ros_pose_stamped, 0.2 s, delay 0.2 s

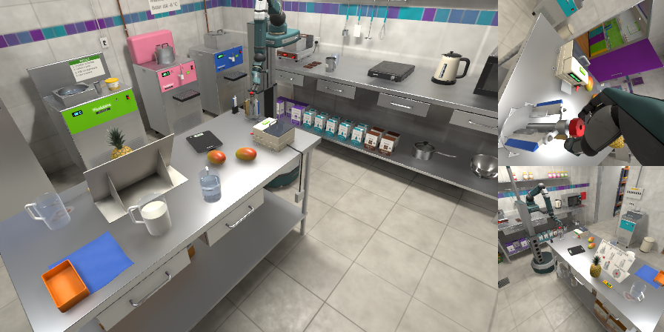R 233 -495 1091, -28 -34 -90, 77 -64 0, 28, tips 15 17 125, 15 76 126, 6 43 74. Base. Camera 1482 -1837 1823, -57 58 -59, 74 67 -5
pose: {position: {x: 0.2330, y: -0.4950, z: 1.0905}, orientation: {x: 0.883, y: 0.413, z: -0.202, w: 0.096}}
gripper: {position: 0.0275}
thumb: {thumb_x: 0.0152, thumb_y: 0.0171, thumb_z: 0.1246}
index: {index_x: 0.0154, index_y: 0.0762, index_z: 0.1256}
middle: {middle_x: 0.0058, middle_y: 0.0430, middle_z: 0.0738}
base: {forward: 0.0000, left: 0.0000, turn_left: 0.000}

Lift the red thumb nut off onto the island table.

pose: {position: {x: 0.2329, y: -0.4936, z: 1.0901}, orientation: {x: 0.831, y: 0.465, z: -0.264, w: 0.152}}
gripper: {position: 0.0277}
thumb: {thumb_x: 0.0148, thumb_y: 0.0175, thumb_z: 0.1247}
index: {index_x: 0.0151, index_y: 0.0756, index_z: 0.1257}
middle: {middle_x: 0.0057, middle_y: 0.0431, middle_z: 0.0739}
base: {forward: -0.0001, left: 0.0000, turn_left: 0.000}
